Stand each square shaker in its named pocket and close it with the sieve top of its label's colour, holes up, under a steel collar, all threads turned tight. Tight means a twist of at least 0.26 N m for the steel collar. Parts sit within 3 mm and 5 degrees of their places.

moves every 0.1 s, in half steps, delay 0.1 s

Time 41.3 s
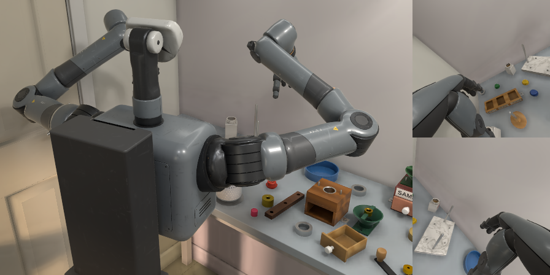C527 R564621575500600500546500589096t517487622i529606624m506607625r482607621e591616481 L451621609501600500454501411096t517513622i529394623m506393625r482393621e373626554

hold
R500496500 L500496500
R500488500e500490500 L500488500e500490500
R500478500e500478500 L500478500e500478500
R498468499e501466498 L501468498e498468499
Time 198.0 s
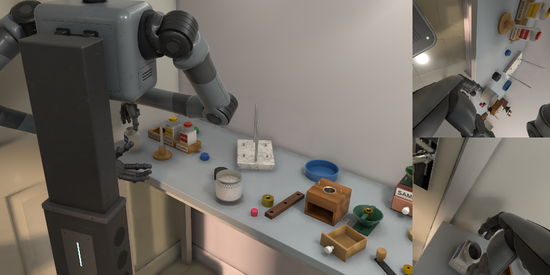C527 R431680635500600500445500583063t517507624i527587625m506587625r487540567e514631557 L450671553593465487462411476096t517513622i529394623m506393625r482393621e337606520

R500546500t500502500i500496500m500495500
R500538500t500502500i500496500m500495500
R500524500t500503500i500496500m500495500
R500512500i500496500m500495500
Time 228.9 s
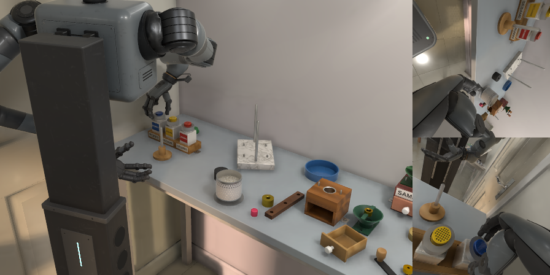C527 R456679662500600500413500450053t517512624i527581625m506581625r487540566e500599599 L450671553593465487462411476096t517513622i529394623m506393625r482393621e337606520

R501500498500512500500t500504500i500495500m500495500
R500500500500532500500t500499500i500495500m500495500
R500500500498554499500i500500499m500495500e567504473
R503500499498578499500i500501500m500495500
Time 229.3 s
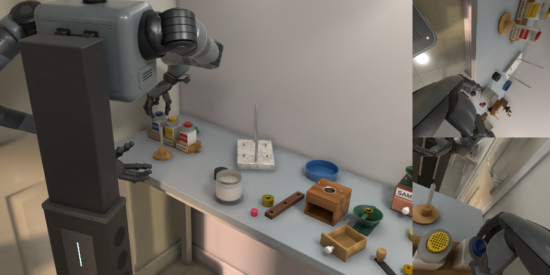C527 R456679662500600500406500467046t516513624i526576625m506575625r487540566e505600597 L450671553593465487462411476096t517513622i529394623m506393625r482393621e337606520

R504500500500594500500t500501500i500499500m500499500
R504500498500594500500t501507499i500496500m500498499
R502500497502586501500t501512498i499493499m500496498r500500497
R501500498502580501500t501514498i499493499m500494498e540522452
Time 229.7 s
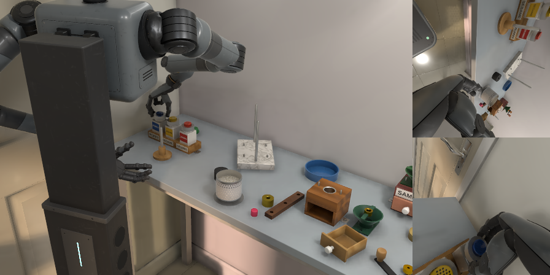C527 R457679662501600499405501531044t516514624i526576625m506573625r487540566e523600588 L450671552593465487462411476096t517513622i529394623m506393625r482393621e337606520

R498498499500578500500i499493499m500494498r500500497
R497498498500578500500t502513499i499492499m500493499r500500497
R498498499502586501500r500500497e481584438
R500498500503596499500r500500497
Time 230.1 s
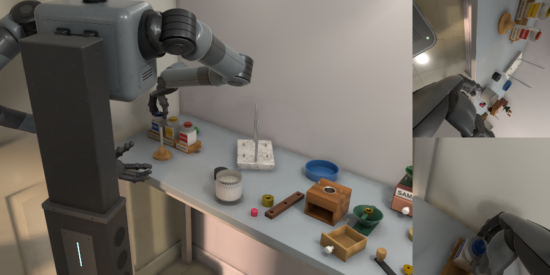C527 R456679661500600499437501578042t516515623i526576625m506573624r487540562e528607578 L450671553593465487462411476096t517513622i529394623m506393625r482393621e337606520

R502498501501604498500
R499498502501606498500m500494498r500501497
R499498502502608497500e412552492
R500498500500606496500e411532512
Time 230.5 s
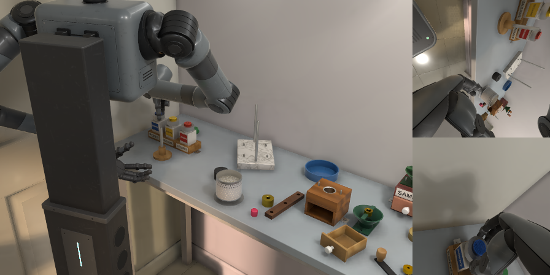C527 R456679661499600499508501600042t516515624i526575625m506572625r487541559e516625567 L450671552593465487462411476096t517513622i529394623m506393625r482393621e337606520

R500498500499588497500r500501498e424516522
R500498500499564497500
R502498501499538497500
R501498498501516498500
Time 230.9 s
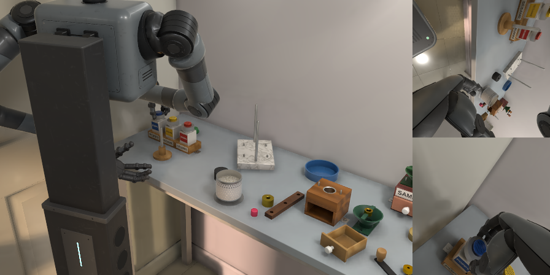C527 R456679661499600500561501579042t516515624i526575625m506572624r487542556e500630570 L450671553593465487462411476096t517513622i529394623m506393625r482393621e337606520

hold
hold
hold
R501498503498498499500t501508499i500495499m500497499
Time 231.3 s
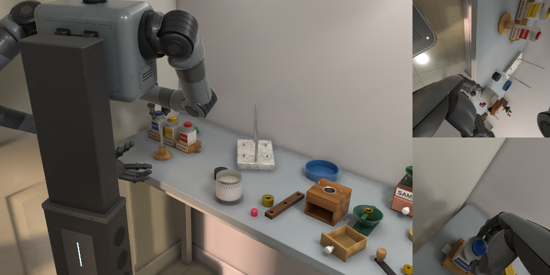C527 R456679661500600500564500577042t516515624i526575625m506572624r486542556e498630570 L450671552593465487462411476096t517513622i529394623m506393625r482393621e337606520

R501498503500496500500t500501500i500499500m500499500
R501498503500494500500t500499500i500501500m500501500
R502500501500488500500t500499500i500502500m500502500
R502498501500468500500t500499500i500502500m500502500
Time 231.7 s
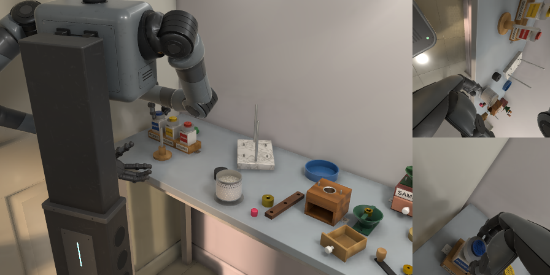C527 R456679661500600500561500579045t516513624i526576625m506573625r486542556e499630570 L450671553593465487462411476096t517513622i529394623m506393625r482393621e337606520

R502498501500446500500t500498500i500503500m500503500e557488490
R502498501502420501500t500496500i500505500m500508500r500499503
R500498500501402503500t501497500i500504500r500499505
R500498500499394502500r500499505e589446506
